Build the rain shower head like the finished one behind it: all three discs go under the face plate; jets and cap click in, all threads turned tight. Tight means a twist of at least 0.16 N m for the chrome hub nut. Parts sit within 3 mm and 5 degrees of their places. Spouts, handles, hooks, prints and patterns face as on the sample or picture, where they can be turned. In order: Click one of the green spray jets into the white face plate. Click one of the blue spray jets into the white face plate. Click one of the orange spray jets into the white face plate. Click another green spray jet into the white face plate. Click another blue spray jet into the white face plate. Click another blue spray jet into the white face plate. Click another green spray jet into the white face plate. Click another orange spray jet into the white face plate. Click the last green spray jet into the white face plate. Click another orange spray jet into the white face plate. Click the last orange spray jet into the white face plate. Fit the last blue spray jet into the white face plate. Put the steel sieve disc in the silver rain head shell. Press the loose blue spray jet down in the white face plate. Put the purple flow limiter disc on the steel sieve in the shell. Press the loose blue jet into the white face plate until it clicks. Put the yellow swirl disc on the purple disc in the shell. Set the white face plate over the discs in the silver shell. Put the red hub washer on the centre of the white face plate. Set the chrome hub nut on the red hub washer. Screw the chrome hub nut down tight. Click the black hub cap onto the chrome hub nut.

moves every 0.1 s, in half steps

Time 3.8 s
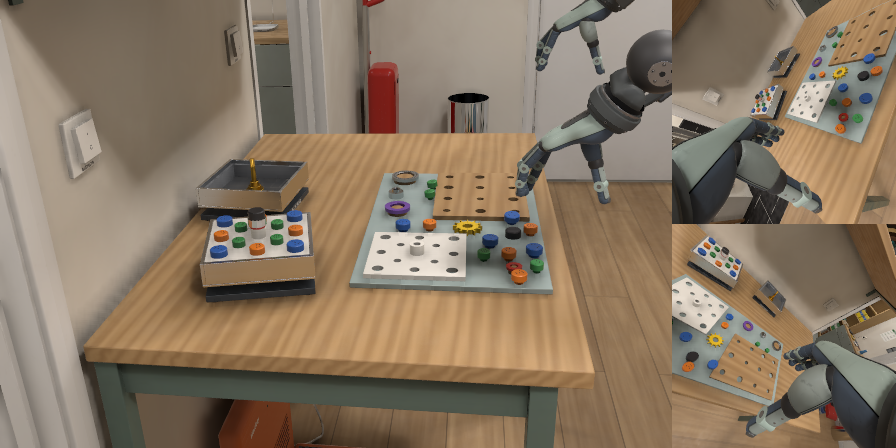C524 R592571561499600500414499551081t513490603i518589604m503590605r489590602e683518571 L567592472500600501586501450081t513510603i518411604m503411605r489410602e640516491

R507502501 L504502501
hold
Ri501500500r500491501
Rm501500500r500464495 L506498500
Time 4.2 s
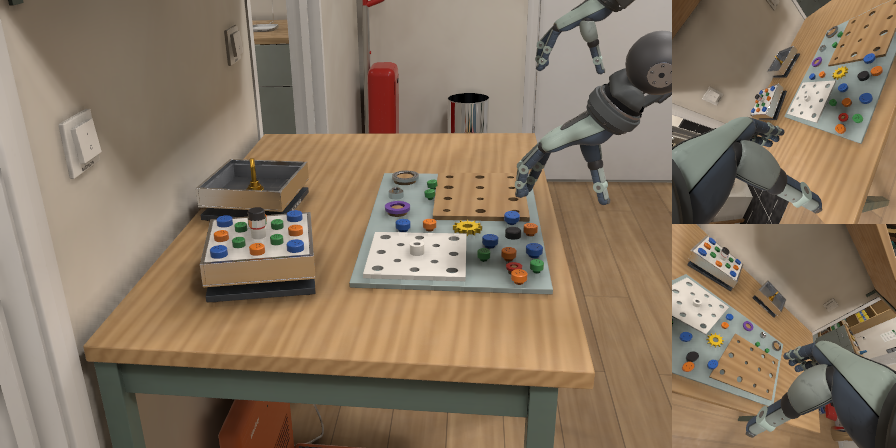C524 R592571561499600500414499551081t513490603i518589604m503590605r489588603e684518571 L567592472500600501586500450081t513510603i518411604m503411605r489410602e640516491

Ri502500500m502500500r502447473
Rr502458456
hold
hold
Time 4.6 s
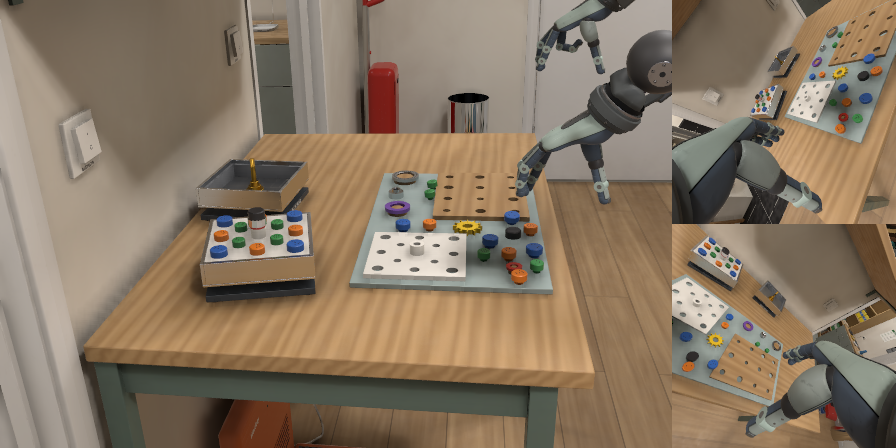C524 R593571561499600500414499551081t513489603i520589604m505590605r491534561e684518570 L567592472500600501586500450081t513510603i518411604m503411605r489410602e640516491

Rr500499494
Rr500500496
R513506513 L508498506500506500500
R521508530500496500500i500499501 L513494513500516500500
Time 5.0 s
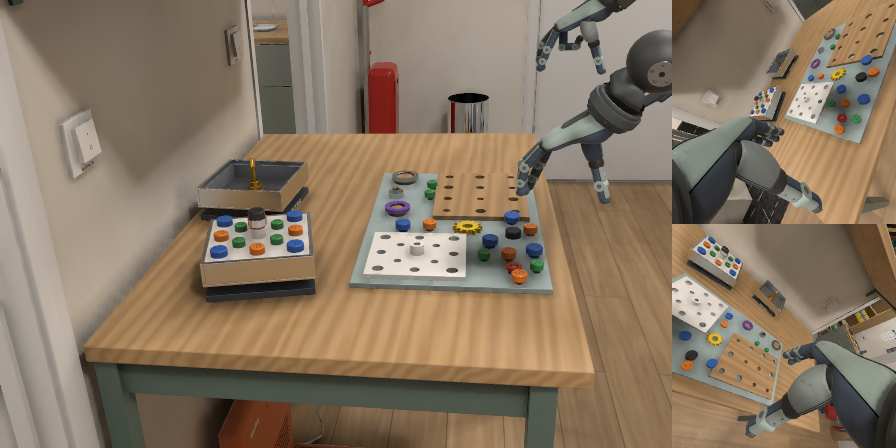C524 R593571561499600500414499551081t513489603i520589604m505590605r491533556e684518571 L567592472500600501585500448081t513510603i518411604m503411605r489410602e640516491

R531514548500494500500t500504501i500494501m500496500 L520496523499526501500
R538522564500492500500t500507501i500490501m500493500 L524502532499532501500
R545528573500492500500t500510501i500489500m500490500 L527510535500536500500
R548532579500492500500t500510500m500489500 L524516532500538500500
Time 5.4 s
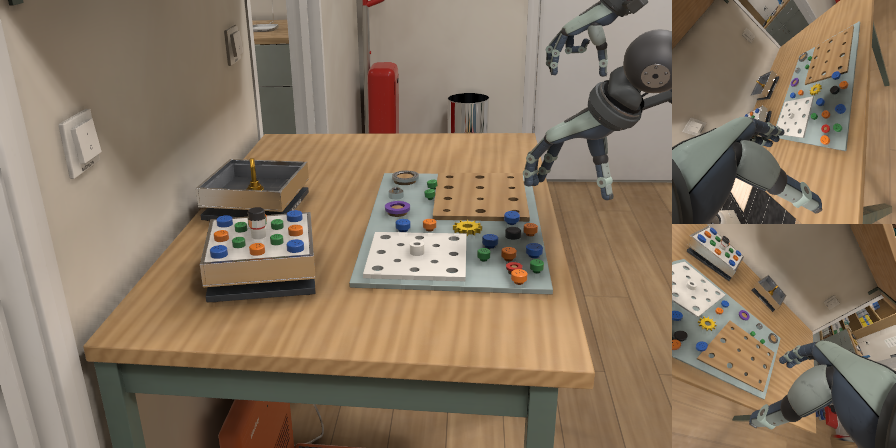C524 R601576576499600500411499545068t513498605i520576606m505581605r491534556e692518584 L572593479500600500569500428081t513510603i518411604m503411605r489410602e640515489

R548534579499492499500t500510500i500494499m500489500 L520518525500534500500
R548536579499492499500t500511500i500493500m500489500 L517518517500528500500
R547536581500490500500t500511500i500490500m500489500 L513514510500518500500
R548536582500490500500t500511500i500489500m500489500e514534554 L507508504e462510476
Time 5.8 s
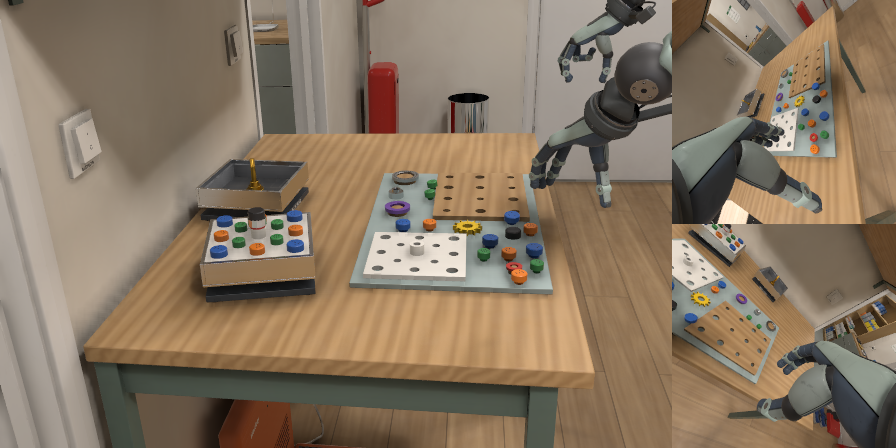C524 R610583593499600500408499538043t513511605i520567605m505567605r491534556e703523599 L574596482500600500555500417081t513510603i518411604m503411605r489410602e637516487

R550536581500492500500t500506500i500497500m500497500r500500499 L504502501500502500500
R550536581500492500500t502524495i499489498m500489497r500500498
R548536579500492500500t500499500i500497500m500498500r500500499
R548538579500492500500t499498500m500498500 L506500500
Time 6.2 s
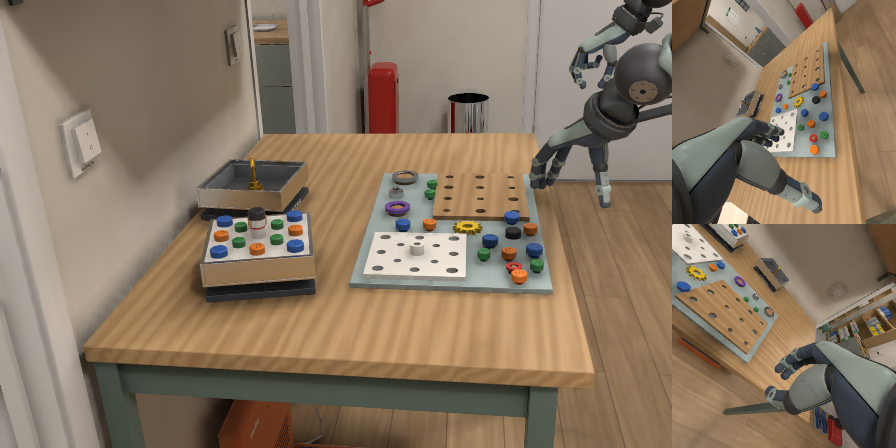C524 R620591611499600500405500533024t513522604i519559605m505559604r491534555e714531611 L573596482500600501555501416081t513510603i518411604m503411605r489410602e637516486

R545538576500492500500t499493501m500501501r500500501
R544536572500492500500
R540534565500492500500
R534532554501494499500
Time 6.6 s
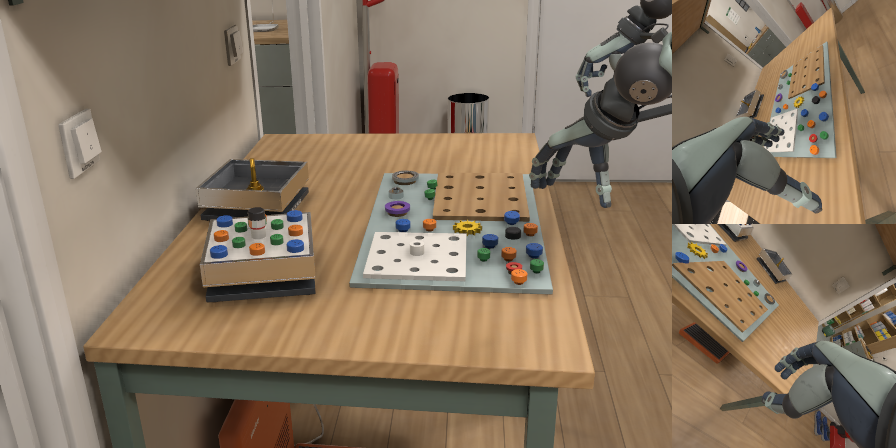C524 R628599625499600500404500527029t513519604i520560605m505560605r491534556e724540618 L574596482500600501555501416081t513510603i518411604m503411605r489410602e637516486

R524524535501496499500
hold
hold
hold
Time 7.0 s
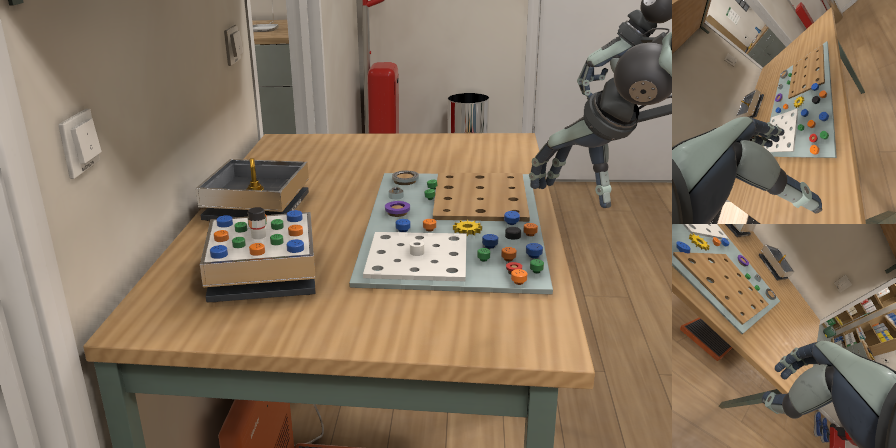C524 R630601628500600500403500525029t513519604i520560605m505560605r491534556e726543620 L574596482500600501555501416081t513510603i518411604m503411605r489410602e637516486

hold
R506502503e465490501 L504502501e462506490
Re465486504 Le458500492
Re463476503 Le453494490
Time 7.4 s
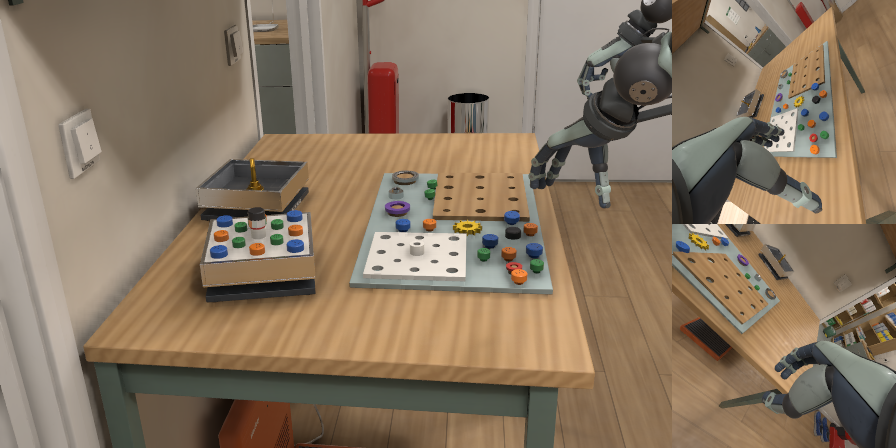C524 R630601628500600500403500525029t513519604i520560605m505560605r491534556e726543621 L573596482500600500555501416081t513510603i518411604m503411605r489410602e636515486

Re463470503 Le452490489
Re463466503 Le449488492
R507502501e462464504 Le446488492
Re460462503 Le445486490
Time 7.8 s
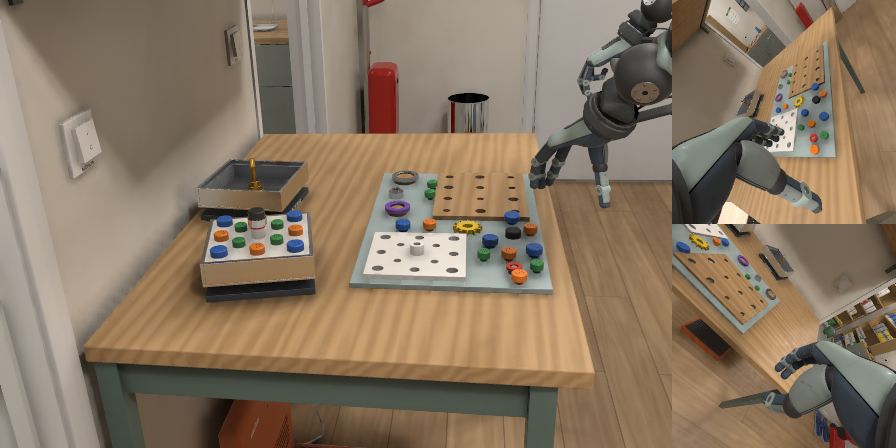C524 R630601628500600500403500525029t513519604i520560605m505560605r491534556e726538622 L573596482500600501555501416081t513510603i518411604m503411605r489410602e632509487

Re459462504 Le446488489
Re459464504 Le446490489
Re458466503 Le448492490
R506500503e458466503 Le452496489
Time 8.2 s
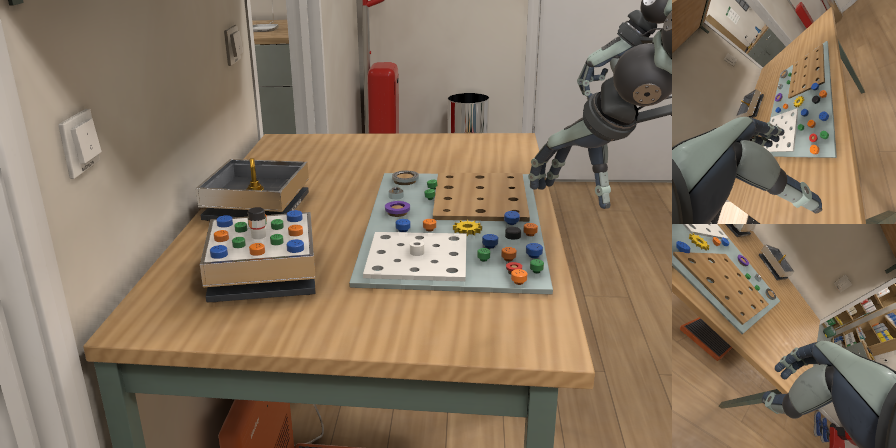C524 R630601628500600500403500525029t513519604i520560605m505560605r491534556e725533624 L573596482500600500555500416081t513510603i518411604m503411605r489410602e626504487

Re459470501 L506498500e455500489
Re460474500 Le460504489
R507498501
hold
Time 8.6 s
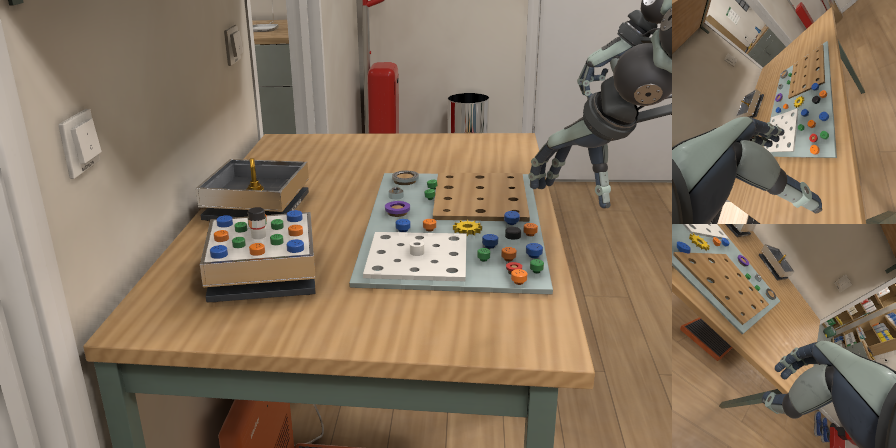C524 R630601628500600500403500525029t513519604i520560605m505560605r491534556e724530625 L573596482500600500555501416081t513510603i518411604m503411605r489410602e623501487

hold
R506500503
hold
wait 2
B504501505
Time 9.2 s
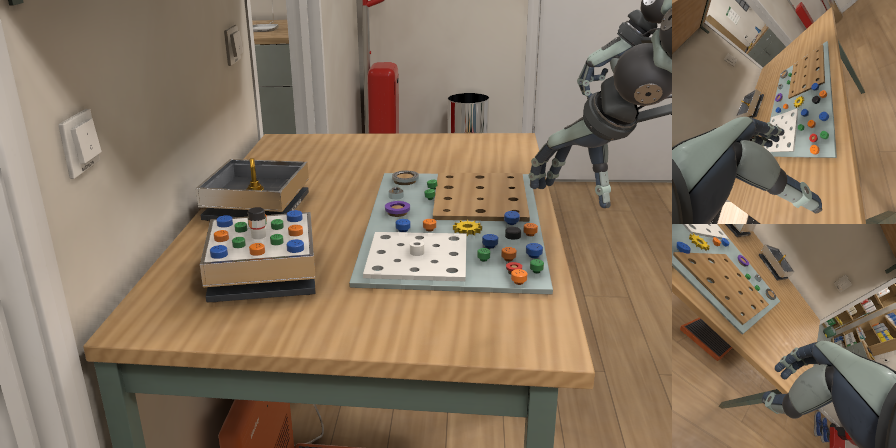C524 R630601628500600500403500525029t513519604i520560605m505560605r491534556e724530625 L573596482500600500555500416081t513510603i518411604m503411605r489410602e624502487

B513503513
L501502501 B523506523
B532509532
B540512540
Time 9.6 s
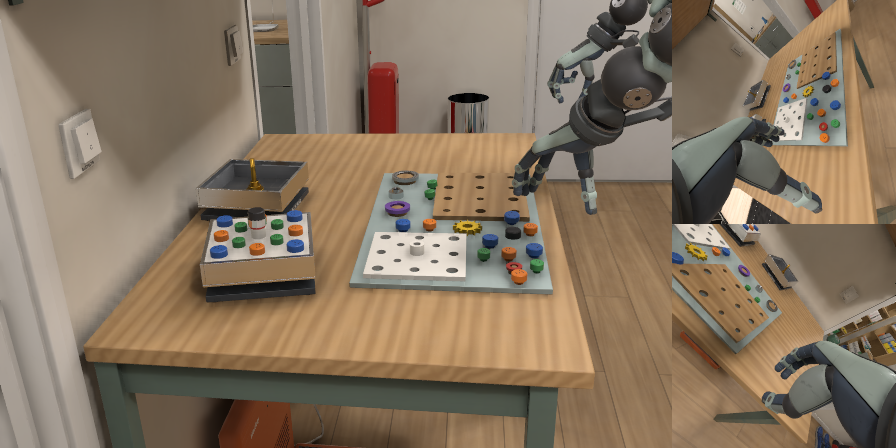C524 R614601625500600500402500519029t513519604i520560605m505560605r491534556e706530628 L567596476499600500560501420081t513510603i518411604m503411605r489410602e615502484

B545514546
B548515550
R497498497500500500500 B548514550
B548515549
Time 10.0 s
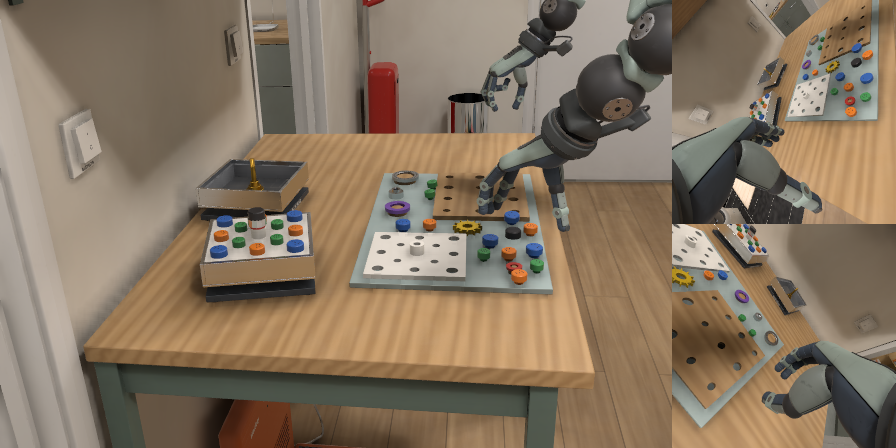C524 R572601614499600500400499503029t513519604i520560605m505560605r491534556e665529630 L551596459499600500572501431081t513510603i518411604m503411605r489410602e596503473

B547515548
B542513543
B535510536
B526508527
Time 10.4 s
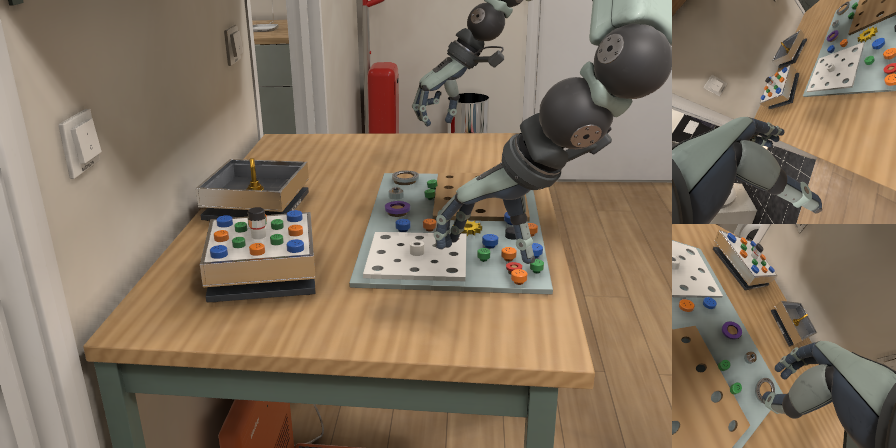C524 R539602600500600500400500490029t513519604i520560605m505560605r491534556e629529628 L537597443500600500580500440081t513510603i518411604m503411605r489410602e582503463

B517505518
B508502509
hold
hold
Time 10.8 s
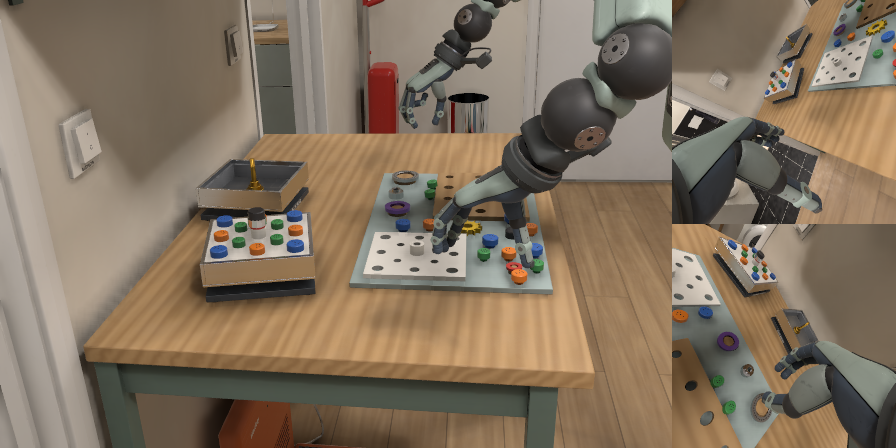C524 R535602597500600500401500488029t513519604i520560605m505560605r491534556e620529626 L536596440500600500582500442081t513510603i518411604m503411605r489410602e579503460

hold
hold
hold
hold
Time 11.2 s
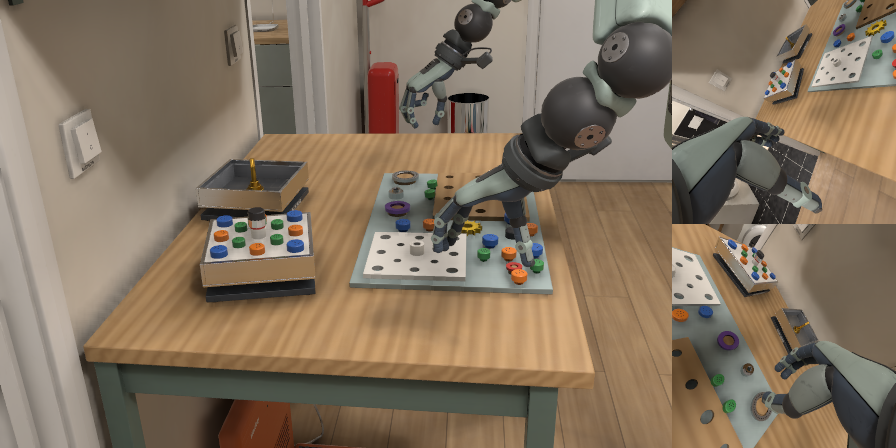C524 R535602597500600500401500488029t513519604i520560605m505560605r491534556e620529626 L536596441500600500582500442081t513510603i518411604m503411605r489410602e579503460

hold
hold
R507514501
R510534504
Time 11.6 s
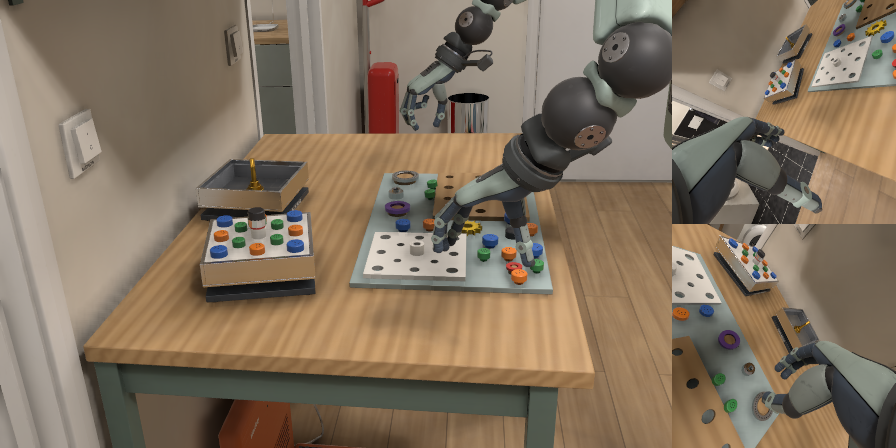C524 R535604597500600500401500488029t513519604i520560605m505560605r491534556e620529626 L536596441500600500582500442081t513510603i518411604m503411605r489410602e579503460

R510554507
R511566508
R513568507
R511564506
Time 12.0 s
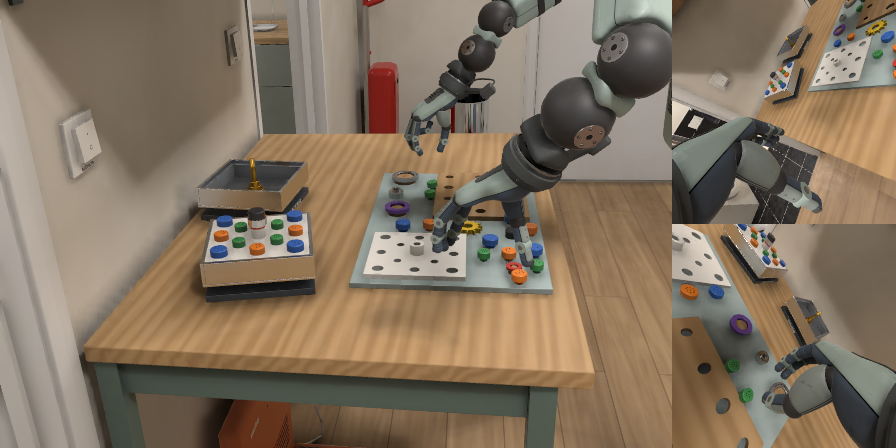C524 R537618599500600500401500488029t513519604i520560605m505560605r491534556e618535628 L536596441500600500582500442081t513510603i518411604m503411605r489410602e579503460

R508554503
R507542504
R504526501
R503512500
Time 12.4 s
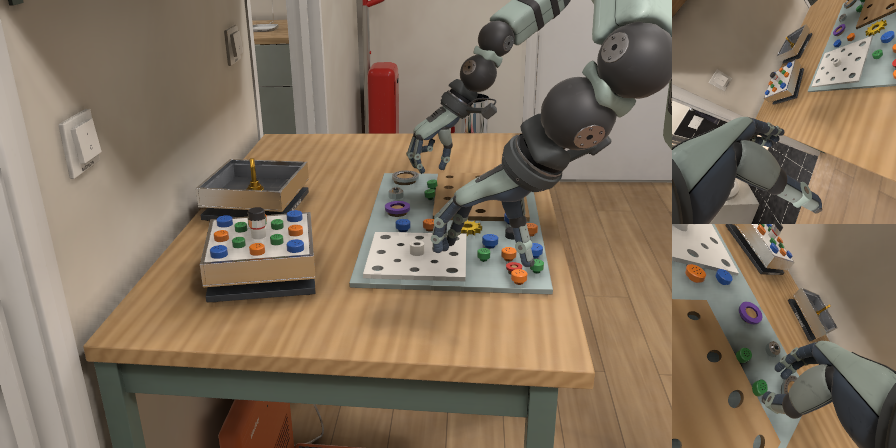C524 R538626600500600500401500488029t513519604i520560605m505560605r491534556e616540629 L536596441500600500582500442081t513510603i518411604m503411605r489410602e579503460

R501502499
hold
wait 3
R504496499
hold
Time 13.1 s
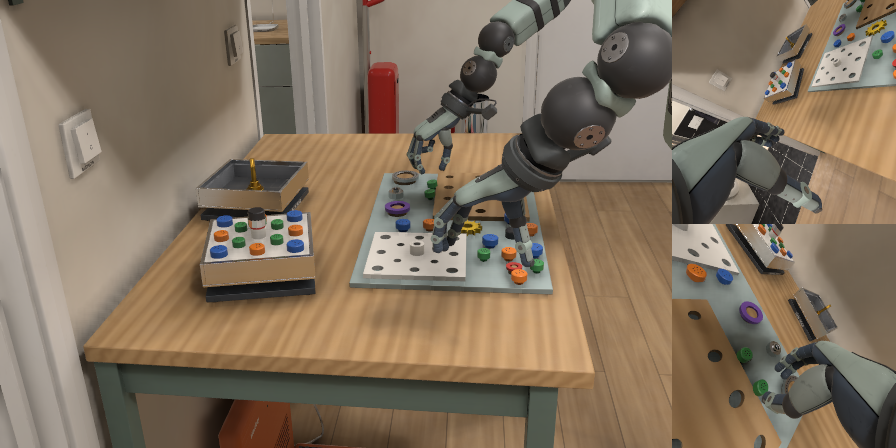C524 R538626600500600500401500488029t513519604i520560605m505560605r491534556e616540629 L536596441500600500582500442081t513510603i518411604m503411605r489410602e579503460

R503498497
hold
hold
R500506500500502492500
R500516500497502483500
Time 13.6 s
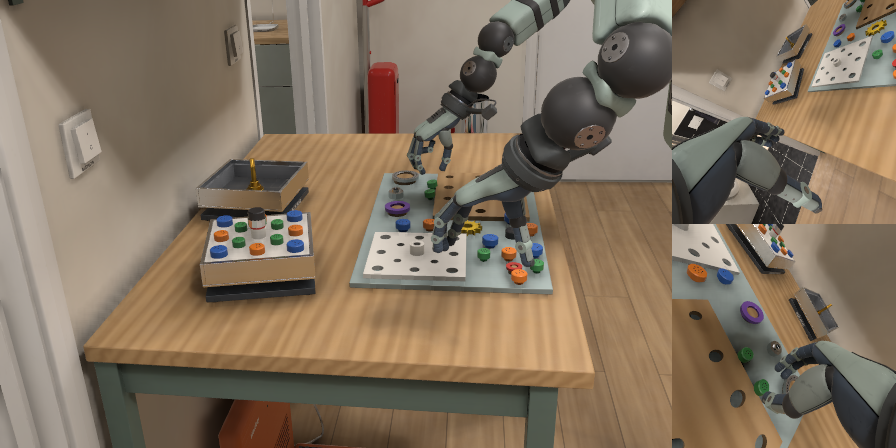C524 R539627600502600500401502489029t513519604i520560605m505560605r491534556e615539628 L536596441500600500582500442081t513510603i518411604m503411605r489410602e579503460

R497520500497500480500
R497520500499500482500
R501520499500500489500
R504516499t500501500i500498500m500499500
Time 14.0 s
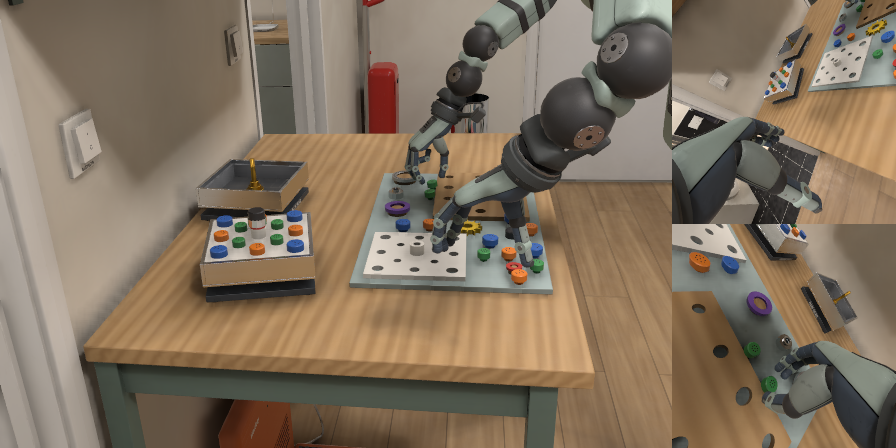C524 R538632600515599498402515489029t513519604i520560605m505560605r491534556e608539625 L536596441500600500582500442081t513510603i518411604m503411605r489410602e579503460

R506512500t500504500i500495500m500496500
R503506500i500495500m500496500
Rt500504500i500495500m500496500
R501500499i500495500m500496501
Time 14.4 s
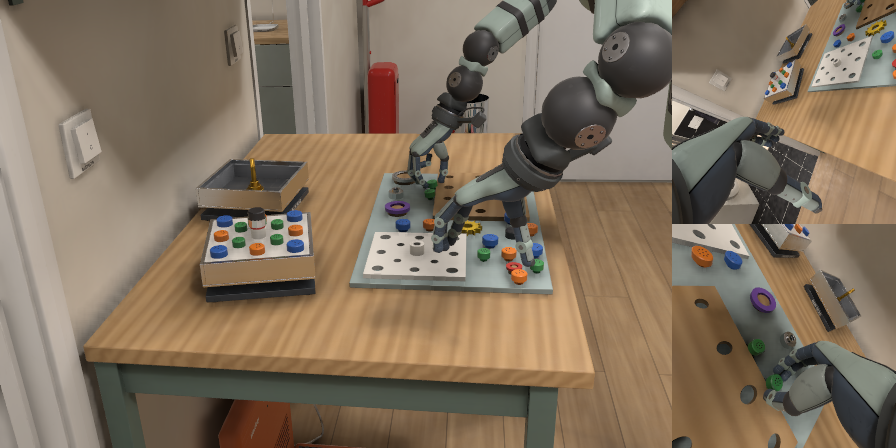C524 R539634600515599498402515489020t513522604i520555605m505556605r491534556e608540625 L536596441500600500582500442081t513510603i518411604m503411605r489410602e579503460

Rt500503501i500497500m500496501
Rm500497500
R503488497t500501500i500498500
R501478493500500503500t500506498i500495499m500497498r500500498
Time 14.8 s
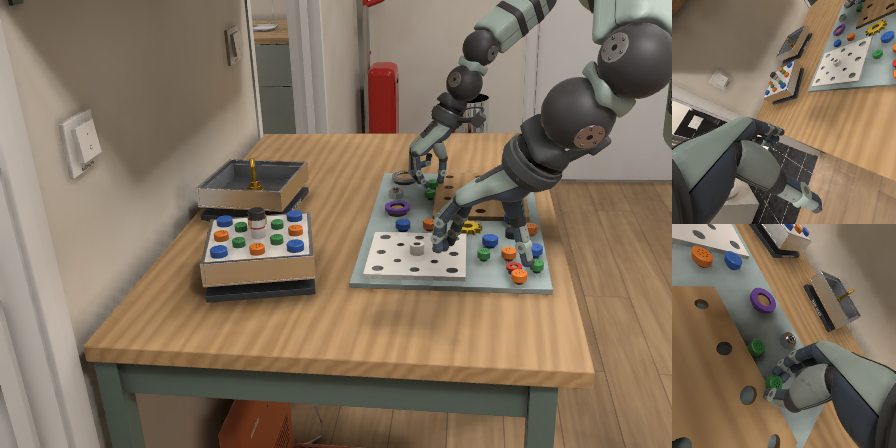C524 R538633600515599498402515489017t513523605i520553606m505553606r491534556e608539625 L536596441500600500582500442081t513510603i518411604m503411605r489410602e579503460

R497470477t501511496i499493498m500495497e500492497
R491468458501500504500r500500497
R483472435501500504500t501511497m500495498
R477478415500500506500t501512497i499493498m500494498r500500498
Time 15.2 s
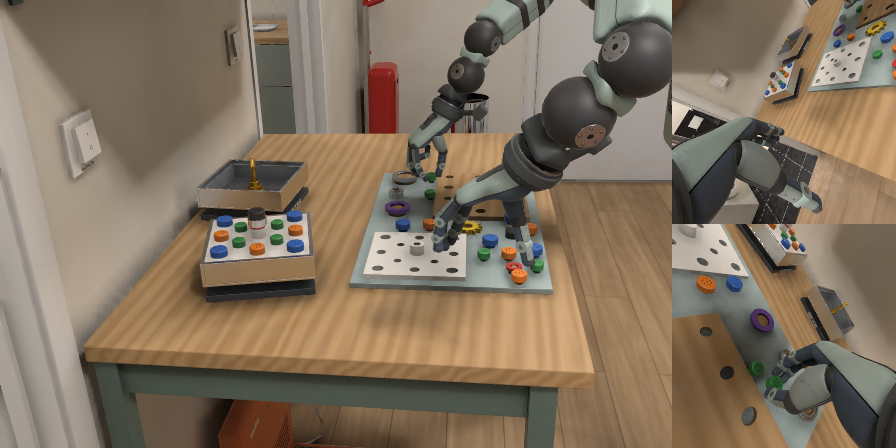C524 R536627591512599499401512489015t513524604i520551606m505552605r491534553e606536622 L536596441500600500582500442081t513510603i518411604m503411605r489410602e579503460

R474486404r500500498
R474490398501500504500r500500498 L501500499
R474492398501500504500
R474494398500500506500r500501498e440502435
